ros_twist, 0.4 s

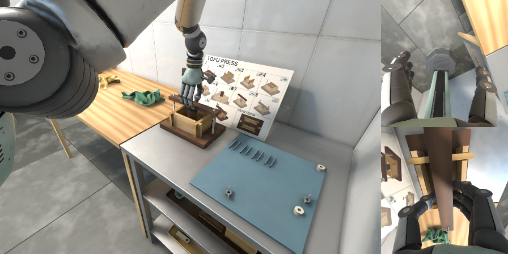R 490 -535 138, -3 4 -100, -61 79 5, 28, tips 0 -24 144, 23 22 146, 0 22 146, -23 22 146. L 486 -12 189, 0 0 -100, 0 -100 0, 126, tips 0 76 145, 23 -74 147, 0 -74 147, -23 -74 147. Base. Camera -195 -368 483, 81 -19 -55, -22 -97 0

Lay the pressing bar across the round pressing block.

right_twist: {linear: {x: 0.000, y: 0.001, z: -0.033}, angular: {x: 0.00, y: 0.00, z: 0.00}}
right_gripper: {position: 0.013}
right_thumb: {thumb_x: 0.000, thumb_y: 0.000, thumb_z: 0.000}
right_index: {index_x: 0.000, index_y: 0.000, index_z: 0.000}
right_middle: {middle_x: 0.000, middle_y: 0.000, middle_z: 0.000}
right_ring: {ring_x: 0.000, ring_y: 0.000, ring_z: 0.000}
left_twist: {linear: {x: 0.000, y: 0.000, z: 0.000}, angular: {x: 0.00, y: 0.00, z: 0.00}}
left_gripper: {position: 0.126}
left_thumb: {thumb_x: 0.000, thumb_y: 0.000, thumb_z: 0.000}
left_index: {index_x: 0.000, index_y: 0.000, index_z: 0.000}
left_middle: {middle_x: 0.000, middle_y: 0.000, middle_z: 0.000}
left_ring: {ring_x: 0.000, ring_y: 0.000, ring_z: 0.000}
cmd_vel: {linear: {x: 0.000, y: 0.000}, angular: {z: 0.000}}
